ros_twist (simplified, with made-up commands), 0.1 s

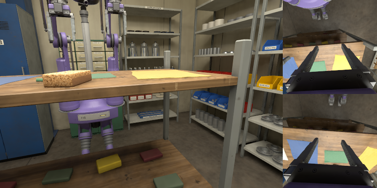R 364 -89 1310, 7 -1 -100, 2 100 -1, 80. L 306 169 1351, 0 0 -100, 0 100 0, 80. Camera 1154 38 1203, -93 29 -23, 30 95 -2

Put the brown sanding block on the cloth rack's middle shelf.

right_twist: {linear: {x: 0.245, y: 0.059, z: -0.067}, angular: {x: -0.12, y: -0.56, z: -0.15}}
right_gripper: {position: 0.080}
left_twist: {linear: {x: 0.000, y: 0.000, z: 0.000}, angular: {x: 0.00, y: 0.00, z: 0.00}}
left_gripper: {position: 0.080}
